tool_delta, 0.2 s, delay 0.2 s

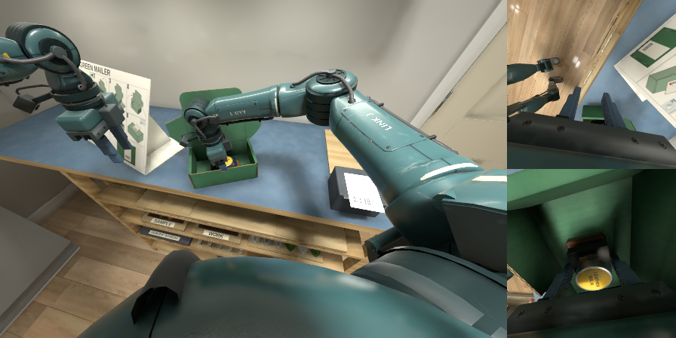R -94 414 411, 20 98 5, -23 0 97, 70. L -324 267 320, 0 100 1, -6 -1 100, 39. Base. Head -22 46. Camera 431, 0 72 70, 100 0 0

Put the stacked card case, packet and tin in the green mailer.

R496501483500500500501 L493509496500500499500 B500500500 E501500
